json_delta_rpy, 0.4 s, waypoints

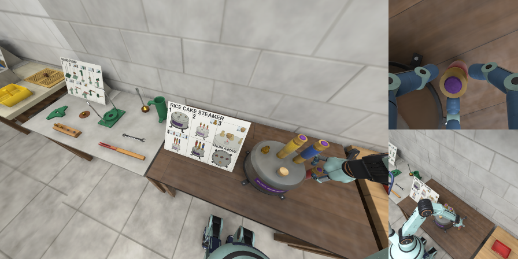R 423 -233 135, 32 -3 -95, -78 -57 -25, 42, tips 0 -29 146, 26 15 146, -25 15 147. Base. Camera 44 235 723, 56 20 -81, 34 -94 0

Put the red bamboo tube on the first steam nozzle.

{"arm": {"position": {"x": 0.0, "y": 0.0, "z": -4.0}, "grip": 0.20, "thumb": {"thumb_x": 0.0, "thumb_y": 7.4, "thumb_z": 0.0}, "index": {"index_x": -7.1, "index_y": -3.6, "index_z": 0.0}, "middle": {"middle_x": 7.1, "middle_y": -4.6, "middle_z": 0.0}}, "base": {"forward": -0.1, "left": 0.1, "turn_left": 0.0}}
